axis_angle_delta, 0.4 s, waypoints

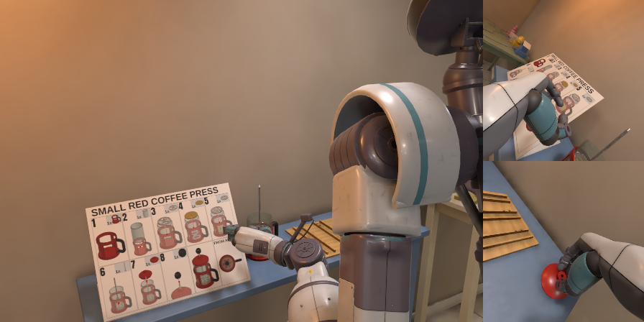R 815 -278 50, 0 0 -100, 76 65 0, 22, tips 21 34 154, 34 74 155, 9 78 155. L 504 331 167, 98 -1 -20, -4 -99 -15, 9, tips 24 -37 133, 26 -79 135, 9 -54 93. Base. Camera -525 583 699, 93 -23 -29, -25 -97 -3

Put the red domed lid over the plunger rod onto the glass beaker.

right position: 0.0 0.0 -0.1; rotation: -0.30 0.95 0.02 0.1; gripper: 0.4; thumb: 0.0 0.0 0.0; index: 0.0 -1.0 -0.1; middle: 0.0 -0.9 -0.1
left position: 0.0 0.0 0.0; gripper: 0.9; thumb: 0.0 0.0 0.0; index: 0.0 0.0 0.0; middle: 0.0 0.0 0.0
base: 0.0 0.0 0.0
